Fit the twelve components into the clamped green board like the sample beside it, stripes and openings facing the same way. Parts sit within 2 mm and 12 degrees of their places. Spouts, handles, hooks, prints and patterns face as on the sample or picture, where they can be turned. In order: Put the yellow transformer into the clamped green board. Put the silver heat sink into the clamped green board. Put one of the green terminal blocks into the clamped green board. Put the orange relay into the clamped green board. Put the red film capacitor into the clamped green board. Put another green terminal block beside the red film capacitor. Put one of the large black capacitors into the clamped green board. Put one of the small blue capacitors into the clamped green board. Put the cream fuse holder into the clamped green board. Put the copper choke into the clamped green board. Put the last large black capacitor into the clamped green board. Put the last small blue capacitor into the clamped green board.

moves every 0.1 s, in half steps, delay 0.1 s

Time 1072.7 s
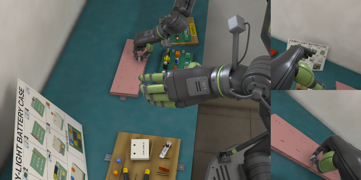C545 R491743545479598504404479519000t515540623i516560626m506545563r490543556l478542551e560667599 L512636404472555579594500534096t515512623i521394624m504394625r487393622l472396602e588674355

Rt504529484i509456473
hold
hold
R511492497501498504500
R514494495500498506500
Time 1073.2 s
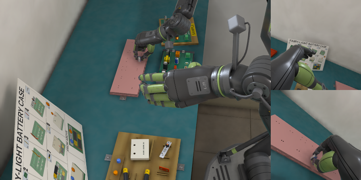C545 R492743545476597504405476519000t515541622i516561627m506545563r490543556l478542551e560669599 L512636404472555579594500534096t515512623i521394624m504394625r487393622l472396602e588674355

R516494496500500508500
R518492494500500508500t504527486
hold
Rt505529483i509454473
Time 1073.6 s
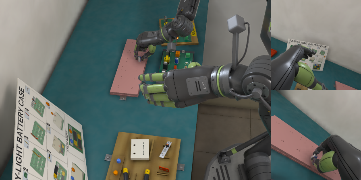C545 R492744545470595505406470518000t515542622i516563627m506545563r490543556l478542551e561670600 L512636405472555579594500534096t515512623i521394624m504394625r487393622l472396602e588674355

R514492495
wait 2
R514492495
R516492494
R518492494500500502500
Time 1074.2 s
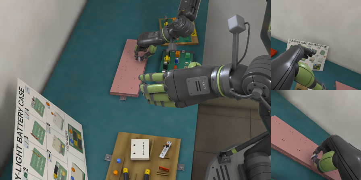C545 R492744545470595505407469518000t515544621i516564627m506545563r490543556l478542551e561670600 L512636405472555579594500534096t515512623i521394624m504394625r487393622l472396602e588673355

R518490494
R518490494
hold
R516490494
hold
R516490494
